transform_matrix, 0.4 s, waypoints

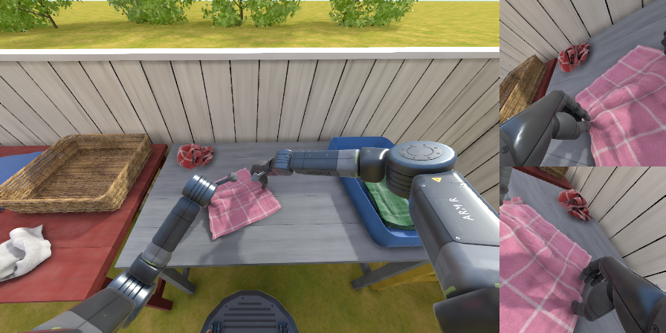R 559 -42 812, -1 -1 -100, 83 56 -1, 42, tips 15 18 124, 21 75 125, 4 76 125, -13 76 122, -27 78 109. L 448 162 831, -4 -3 -100, -87 -50 5, 0, tips 17 -43 125, 23 -55 127, 5 -46 123, -13 -47 122, -28 -49 109. Base. Head 0 43. Camera 96 0 1383, 70 0 -71, 0 -100 0
right matrix: -0.559 0.829 -0.006 0.559 0.829 0.559 -0.007 -0.042 -0.002 -0.009 -1.000 0.812; gripper: 0.042; thumb: 0.015 0.018 0.124; index: 0.021 0.075 0.125; middle: 0.004 0.076 0.125; ring: -0.013 0.076 0.122; little: -0.027 0.078 0.109
left matrix: 0.499 -0.866 -0.041 0.448 -0.867 -0.498 -0.028 0.162 0.004 0.049 -0.999 0.831; gripper: 0.000; thumb: 0.017 -0.043 0.125; index: 0.023 -0.055 0.127; middle: 0.005 -0.046 0.123; ring: -0.013 -0.047 0.122; little: -0.028 -0.049 0.109
base: 0.000 0.000 0.000
head: 0.000 0.750

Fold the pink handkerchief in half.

right matrix: -0.560 0.829 -0.006 0.559 0.829 0.560 -0.007 -0.041 -0.003 -0.009 -1.000 0.804; little: -0.027 0.077 0.109
left matrix: 0.499 -0.866 -0.041 0.448 -0.867 -0.498 -0.028 0.162 0.004 0.050 -0.999 0.831; thumb: 0.019 -0.077 0.105; index: 0.019 -0.031 0.116; middle: 0.005 -0.041 0.121; little: -0.027 -0.050 0.109
